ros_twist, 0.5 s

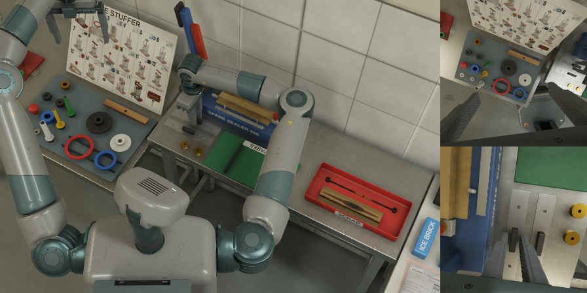R 640 -78 840, 0 0 -100, -87 50 0, 22. L 681 231 1192, 0 0 -100, 0 -100 0, 128. Base. Camera -488 -181 2447, 53 1 -85, 0 -100 -2

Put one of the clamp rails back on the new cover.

right_twist: {linear: {x: 0.000, y: -0.001, z: 0.000}, angular: {x: 0.00, y: 0.01, z: 0.00}}
right_gripper: {position: 0.000}
left_twist: {linear: {x: 0.000, y: 0.000, z: 0.000}, angular: {x: 0.00, y: 0.00, z: 0.00}}
left_gripper: {position: 0.128}
cmd_vel: {linear: {x: 0.000, y: 0.000}, angular: {z: 0.000}}
